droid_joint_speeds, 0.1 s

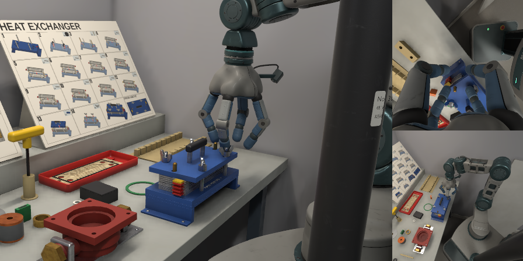R joints 53 -78 -7 120 0 66 -104, 421 -11 109, 1 0 -100, -63 77 0, 57, tips 0 -36 157, 36 0 157, 0 40 158, -36 0 157. Torso joints 523. Base. Camera -356 491 369, 85 -46 -26, -46 -89 5

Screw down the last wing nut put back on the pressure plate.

[-0.01, -0.27, -0.30, 0.31, 0.02, -0.01, 0.26, 0.68, 0.000, 0.000, 0.000, 0.000, 0.000, 0.000, 0.000, -0.010, -0.002, 0.000, 0.000, 0.000, 0.000, 0.000, 0.000, 0.00]
